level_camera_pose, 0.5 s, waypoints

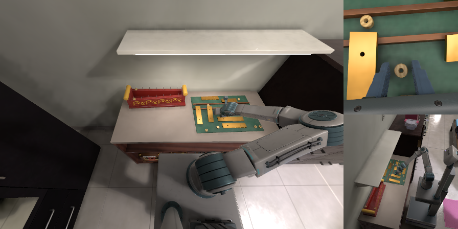R 364 751 537, -2 86 50, 100 -1 5, 32. Base. Camera 775, 0 82 57, 100 0 0
R591688384498586550600499505032 B500500500

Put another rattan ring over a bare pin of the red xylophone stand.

R591685384498586550600499505016
